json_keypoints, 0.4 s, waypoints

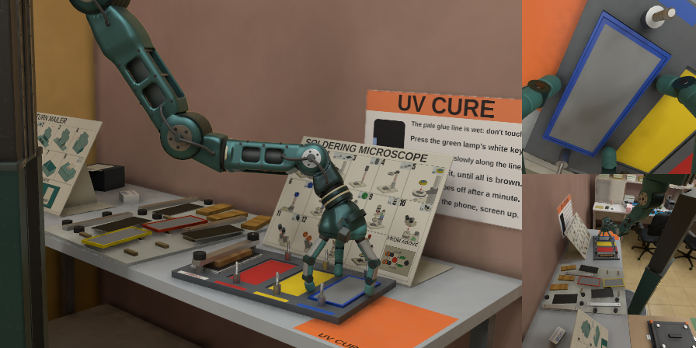R 554 -194 34, 0 1 -100, -74 67 1, 110, tips 0 -64 152, 55 32 152, -55 32 152. Base. Camera 237 -1385 467, 13 98 -18, 99 -13 2
{"arm": {"points": [554.2, -194.7, 154.4, 601.9, -238.0, 34.0, 505.7, -150.3, 34.8], "thumb": [0.0, -63.5, 152.1], "index": [54.8, 31.6, 152.0], "middle": [-54.8, 31.7, 152.2]}, "base": [0.0, 0.0, 0.000]}

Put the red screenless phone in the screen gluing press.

{"arm": {"points": [554.1, -194.8, 237.5, 601.7, -237.9, 117.1, 505.8, -150.4, 117.9], "thumb": [0.0, -63.5, 152.0], "index": [54.8, 31.7, 152.1], "middle": [-55.0, 31.4, 152.2]}, "base": [0.3, 0.0, 0.000]}
